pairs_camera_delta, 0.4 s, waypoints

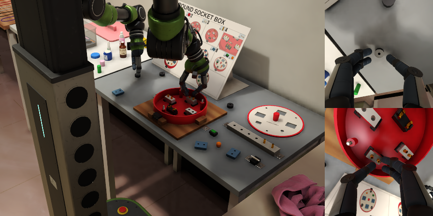R 110 -63 1513, -16 82 56, -98 -18 -1, 12, tips 0 -15 146, 12 14 147, -12 13 147. L -109 -169 1713, -2 80 60, 17 59 -79, 33, tips 0 26 146, 12 -24 147, -12 -24 147. Base. Camera 836, 1 -84 -55

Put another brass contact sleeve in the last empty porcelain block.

R: position x=+106 y=+38 z=-112 grip=+4 thumb thumb_x=+0 thumb_y=-2 thumb_z=+0 index index_x=+0 index_y=+1 index_z=-1 middle middle_x=+0 middle_y=+2 middle_z=+0 | L: position x=+0 y=+0 z=+0 grip=-1 thumb thumb_x=+0 thumb_y=+0 thumb_z=+0 index index_x=+0 index_y=+0 index_z=+0 middle middle_x=+0 middle_y=+0 middle_z=+0
